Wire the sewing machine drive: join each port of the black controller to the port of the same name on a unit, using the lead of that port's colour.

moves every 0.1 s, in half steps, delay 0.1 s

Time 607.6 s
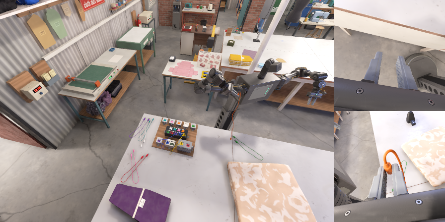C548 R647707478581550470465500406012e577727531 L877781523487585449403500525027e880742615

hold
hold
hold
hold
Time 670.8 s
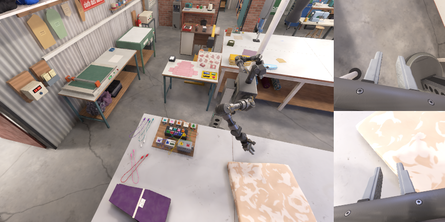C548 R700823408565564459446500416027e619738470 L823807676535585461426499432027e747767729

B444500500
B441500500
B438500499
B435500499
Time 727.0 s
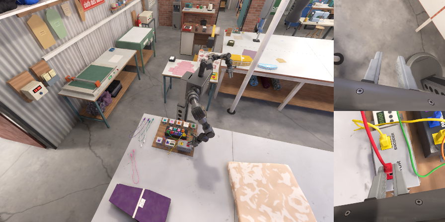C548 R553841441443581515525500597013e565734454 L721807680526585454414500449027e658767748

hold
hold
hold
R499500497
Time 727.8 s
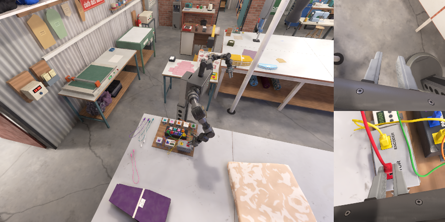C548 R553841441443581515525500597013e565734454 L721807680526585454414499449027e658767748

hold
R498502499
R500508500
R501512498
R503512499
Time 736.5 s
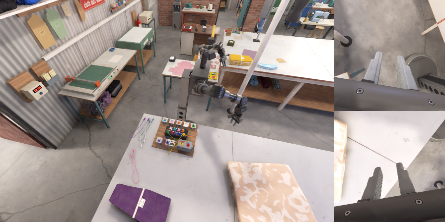C548 R655781460501600500451500587027e596686466 L699783712537585462429499430027e621743762

B490500498
R496498500 B482500499
B475500500
B467500500
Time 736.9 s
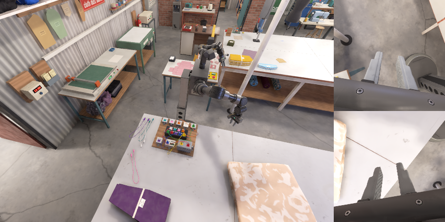C548 R652781460500600501451499587027e593686467 L697783712536585462429499430027e618742763

B461500500
B454500500
B449500500
B443500500
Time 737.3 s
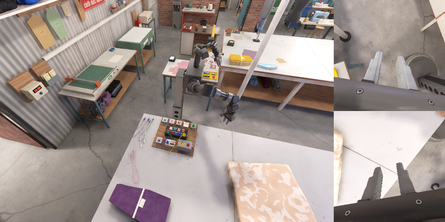C548 R636781465501600500451500587027e577686471 L680783717537585462429499430027e602742767

B439500501
B436500501
B433500500
R500500500 B429500500
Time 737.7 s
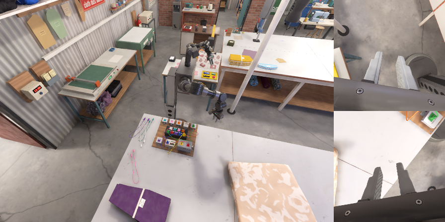C548 R611781472501600501451500587027e553686478 L655782724537585462429499430027e578742774

B427500500
L498498499 B426500500
B427500500
B427500500
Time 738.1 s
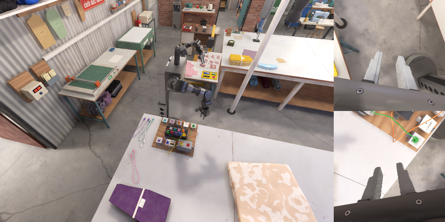C548 R582781480501600501451500587027e523686486 L626782732537585462429499430027e548742782

B429500500
B431500500
B434500500
B437500500
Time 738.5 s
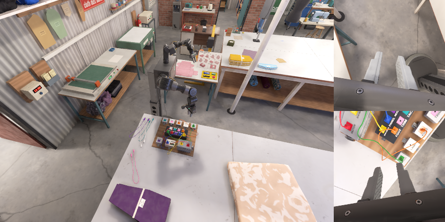C548 R552781488501600500451500587027e494686494 L596782740537585462429500430027e518742790

B442500500
B446500501
B452500501
B458500500
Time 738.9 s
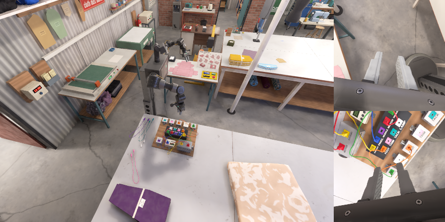C548 R527781495501600500451500587027e469686501 L571782747537585462429500430027e494742797

B465500500
B471500500
B479500500
B486500500
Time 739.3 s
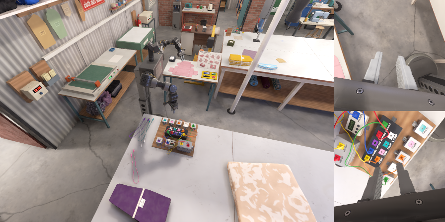C548 R512781499501600500451500587027e454686505 L556782751537585462429500430027e478742801

hold
B499500498
B501500493
B500500487
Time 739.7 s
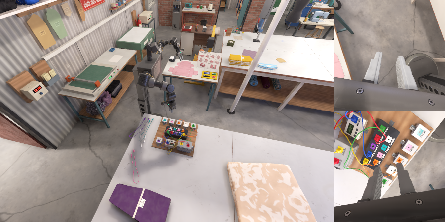C548 R509781500501600500451500587027e450686506 L553782752537585462429500430027e475742802

B500500481
B500500476
R494500499 L496498498 B500500470
B500500465
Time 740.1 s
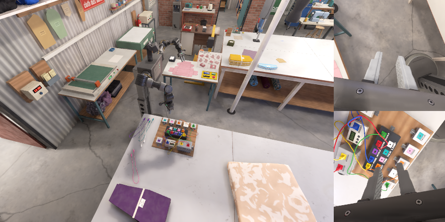C548 R501781496501600500455500589027e443686505 L558782746535585460425499433027e483742800

L504500497 B500500460
R501500498 B500500455
B500500450
B500500445
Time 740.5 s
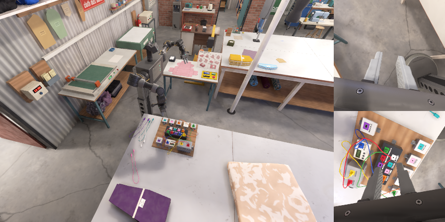C548 R483781490501600500466500594027e426686505 L569782731530585457418499443027e501742794

L498500499 B500500440
R498500499 B500500436
L501500498 B500500433
B500500430
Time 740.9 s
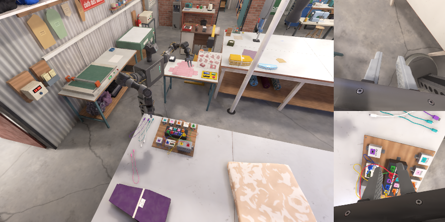C548 R454781484501600500483500599027e401686510 L581782707522585452409499458027e525742780

B500500426
R497500501 B500500423
B500500421
B500500418
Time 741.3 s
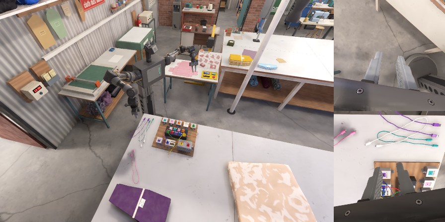C548 R418781484501600500505500600027e372686521 L590783674511585448402499478027e551742758

B500500416
B500500415
B500500413
B500500412
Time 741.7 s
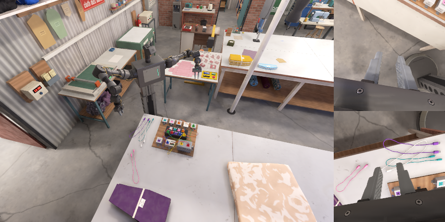C548 R378781494501600500529500596027e342686541 L592782636498585447400499503027e574742727

L498498499 B500500413
B500500413
B500500412
B500500412
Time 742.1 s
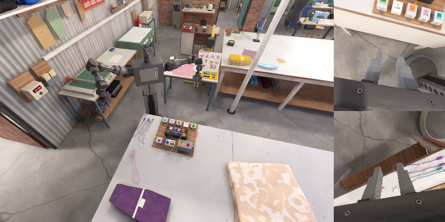C548 R340781514501600500553500585027e317686569 L583782596485585450404499528027e590742688

B500500415
B500500417
B500500418
B500500419
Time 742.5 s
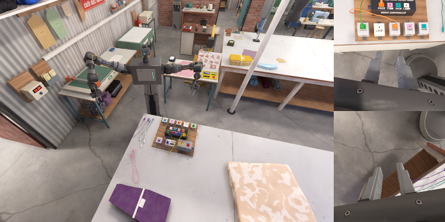C548 R309781543501600499573500569027e301686602 L564782561472585455415499552027e595742648

B500500422
B500500426
L502500501 B500500429
B500500431
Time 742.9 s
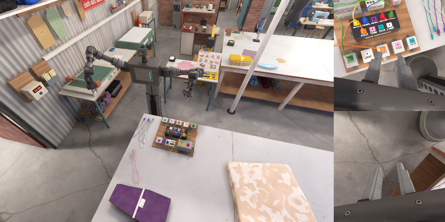C548 R288781576501600499586500550027e293686634 L540782534463585463429499570027e590742612

B500500435
B500500439
B500500444
B500500449
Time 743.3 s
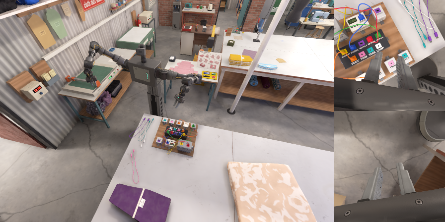C548 R276781606500600499595500532027e293686663 L516782516456585471444499583027e580742583

R501498498 L502500501 B500500454
B500500459
B500500464
L502500501 B500500468
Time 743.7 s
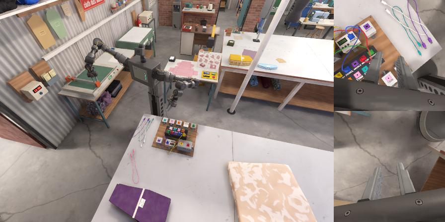C548 R272781629500600499598500519027e296686682 L497782506453585477456499590027e569742564

B500500475
R501500498 L502500501 B500500480
B500500486
R502500496 B500500492
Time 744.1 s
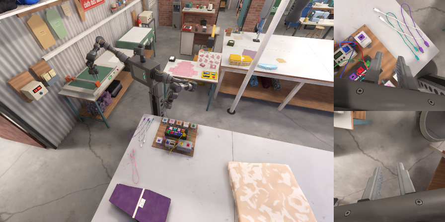C548 R271781642500600499599500511027e299686693 L485782502451585481463500593027e562742554

R501500498 L503500499
hold
L502500501
hold
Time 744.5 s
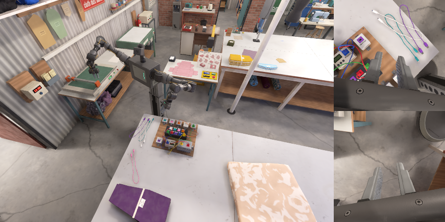C548 R271781644500600499600500510027e300686695 L483782501450585482465499594027e561742552

hold
hold
hold
L486516507512498497500
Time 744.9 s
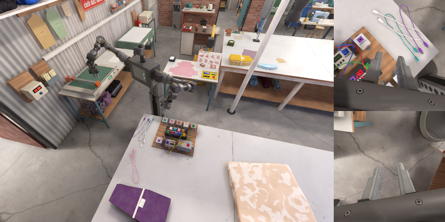C548 R271781644500600499600500510027e300686695 L483782501451585482464500593027e561742552

L466534515529496494495e476476453
L436558523549496490500e447470415
L414576528562496485493
L401592537570494478500
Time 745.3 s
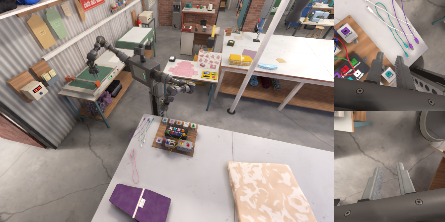C548 R271781644500600499600500510027e300686695 L476790505455589501462480590020e556739544

L400600543572492470500
L403606551569490462500e352530374
L409606556566490454500e332524387
L418604561554490446500e321514406
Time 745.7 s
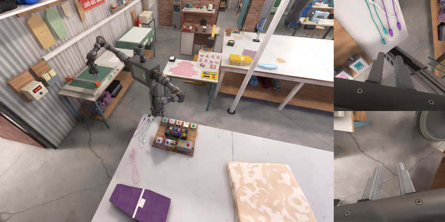C548 R271781644500600499600500510027e300686695 L456811513473586542449450570020e531743517

L423604565546490440500e306514423
L427608569537490431500e287522445
L432610569529490425500e268534467
L436612569519492423500e263556500
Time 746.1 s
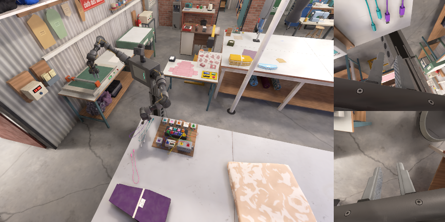C548 R271781644500600499600500510027e300686695 L441832526504574567424459550020e493747501

L442612566509494425500e272586533
L455612554502496439500e309600558
L469608538499498460500
L484590519498498481500
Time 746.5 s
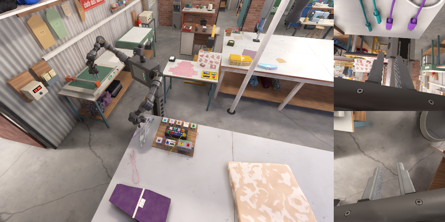C548 R270781644500600499600500510027e300686695 L430853538533560573410495544020e449761506

L495566506
L501534498
hold
L499502497
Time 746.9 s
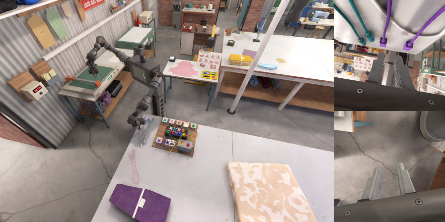C548 R271781644500600499600500510027e300686695 L429865539535559573410500544020e437774515

hold
hold
hold
L513508510
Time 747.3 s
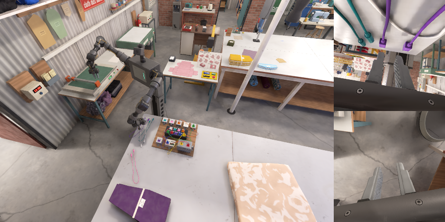C548 R270781644500600499600500510027e300686695 L429865539535559573410500544020e436774515

L526516524501498498500
L537524533501496498500
L537528533
L528532524500498500500
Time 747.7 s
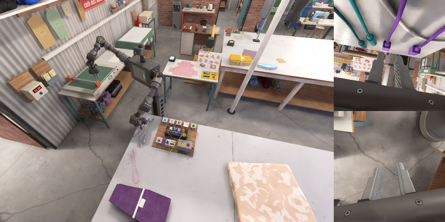C548 R271781644500600499600500510027e300686695 L434868544535559573409500542020e442776513

L514532513500498500480
L505522504
hold
hold
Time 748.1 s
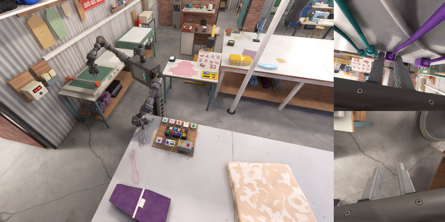C548 R271781644500600499600500510027e300686695 L437873546534558574409500541015e445780514

hold
hold
L500498500
L496480498
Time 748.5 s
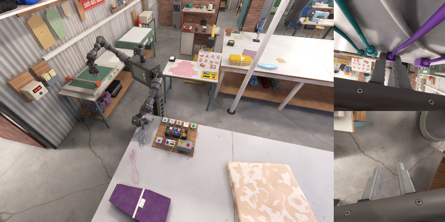C548 R271781644500600499600500510027e300686695 L437873546534558574409500541014e445780514

L495454497501500503500
L495422491507496512500e552440460
L498396486515490525500e588426451
L502378477521480541500e631422447
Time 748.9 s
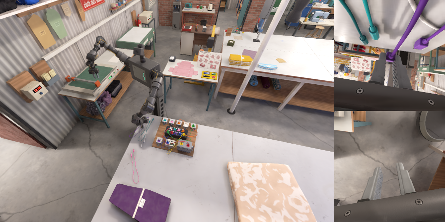C548 R270781644500600499600500510027e300686695 L436863545530558576408495540014e450774509

L505368471525474554500e657426457
L506362468524474562500
L505360467516476565500
L504360469504478566500
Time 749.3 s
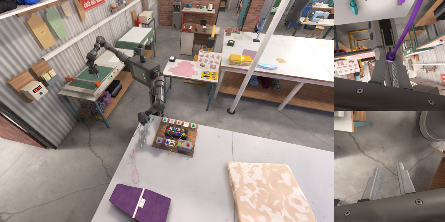C548 R271781644500600499600500510027e300686695 L436837539497552585412457523014e479759501

L504362469494480564500
L504362469486480562500
L504362469481478559500e646452556
L506362468477476553500
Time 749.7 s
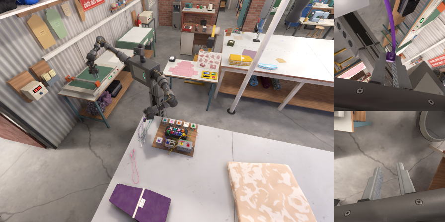C548 R271781644500600499600500510027e300686695 L437810533464548580435425516014e511749507

L506362468475474548500
L506362468470476541500
L504362469462478533500
L504362469450484525500
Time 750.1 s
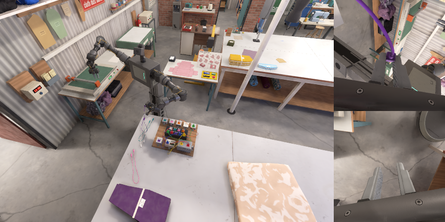C548 R271781644500600499600500510027e300686695 L438783527437547562458413524014e535742520

L504364469441488523500
L504364469433494524500
L506364468430498526500
L506364468428504526500
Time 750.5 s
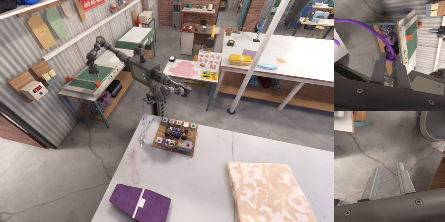C548 R271781644500600499600500510027e300686695 L439756521425556535468423556014e544738529

L506364468427508523500
L506362469423512521500
L506366469423514519500
L505376471427514514500e468452478
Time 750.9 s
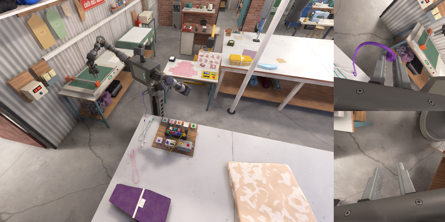C548 R271781644500600499600500510027e300686695 L441729514417555511483457589014e543733527

L505390476436512509500
L504416482451508505500
L503444488465506503500
L502472492481504502500
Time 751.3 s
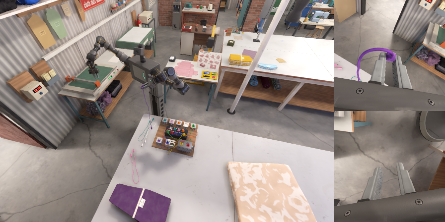C548 R271781644500600499600500510027e300686695 L442709510414552496492495599014e537724524

hold
hold
L500500500
hold
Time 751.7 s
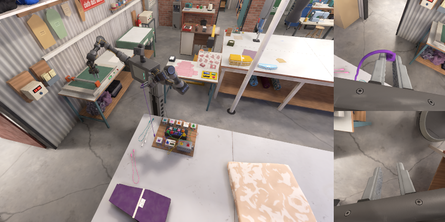C548 R271781644500600499600500510027e300686695 L442707509414551494493500600014e536723523

hold
hold
hold
hold
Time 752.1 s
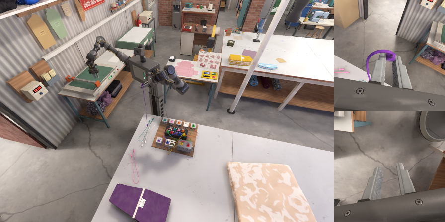C548 R271781644500600499600500510027e300686695 L442707509414551494493500600014e536723523

hold
hold
hold
hold
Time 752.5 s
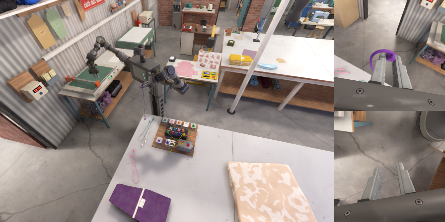C548 R271781644500600499600500510027e300686695 L442707509414551494493500600014e536723523

hold
hold
hold
hold
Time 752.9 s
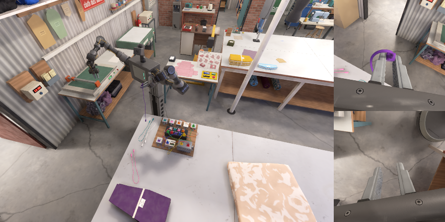C548 R271781644500600499600500510027e300686695 L442707509414551494493500600014e536723523

hold
hold
hold
hold
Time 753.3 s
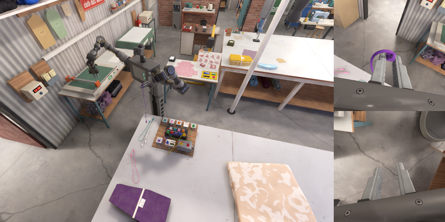C548 R271781644500600499600500510027e300686695 L442707509414551494493500600014e536723523

hold
hold
hold
hold
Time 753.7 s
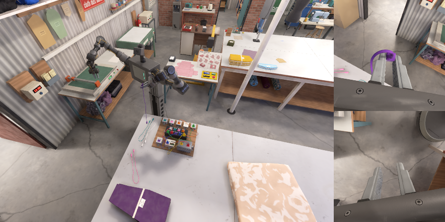C548 R271781644500600499600500510027e300686695 L442707509414551494493500600014e536723523

hold
hold
hold
hold
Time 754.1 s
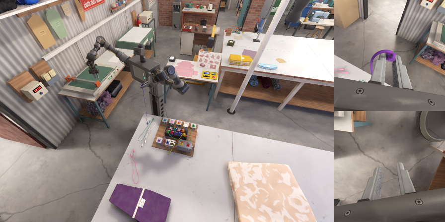C548 R271781644500600499600500510027e300686695 L442707509414551494493500600014e536723523

hold
hold
hold
hold
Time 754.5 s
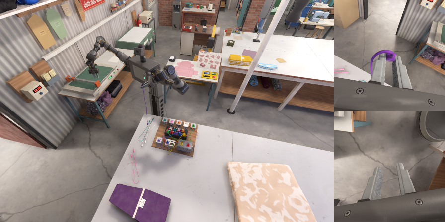C548 R271781644500600499600500510027e300686695 L442707509414551494493500600014e536723523

hold
hold
hold
hold
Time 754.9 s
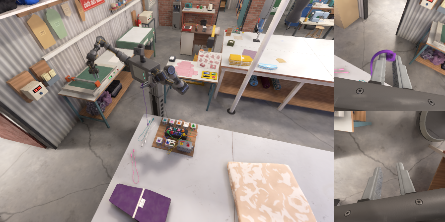C548 R271781644500600499600500510027e300686695 L442707509414551494493500600014e536723523

hold
hold
hold
hold
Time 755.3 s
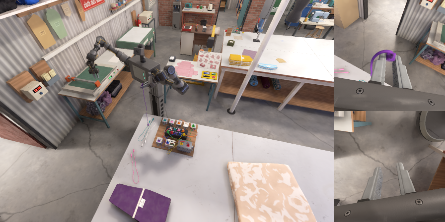C548 R271781644500600499600500510027e300686695 L442707509414551494493500600014e536723523

hold
hold
hold
hold
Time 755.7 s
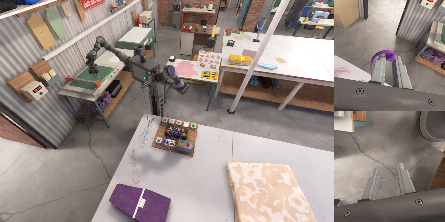C548 R271781644500600499600500510027e300686695 L442707509414551494493500600014e536723523

hold
hold
hold
hold
